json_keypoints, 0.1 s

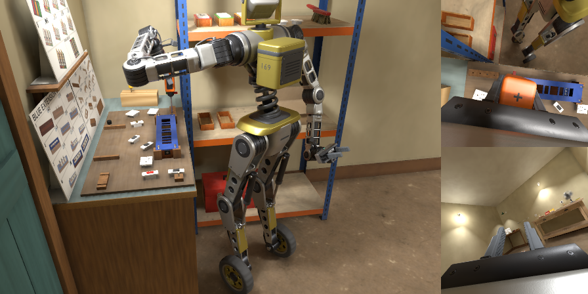R -292 -202 780, -84 22 49, 12 97 -22, 40. L 344 231 1059, -24 -29 -93, -76 64 0, 42. Base. Camera -864 1091 1504, 64 -61 -47, -70 -72 -1
{"right": {"points": [-191.2, -227.9, 721.1, -296.0, -230.9, 786.7, -288.8, -172.7, 773.3]}, "left": {"points": [373.0, 266.0, 1170.1, 320.7, 251.1, 1058.8, 367.9, 211.2, 1059.1]}, "base": [0.0, 0.0, 0.000]}

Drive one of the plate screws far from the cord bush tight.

{"right": {"points": [-190.9, -227.8, 721.5, -295.6, -230.7, 787.2, -288.4, -172.5, 773.8]}, "left": {"points": [373.1, 266.0, 1163.5, 324.6, 247.8, 1052.3, 364.1, 214.5, 1052.5]}, "base": [-0.1, 0.0, 0.000]}
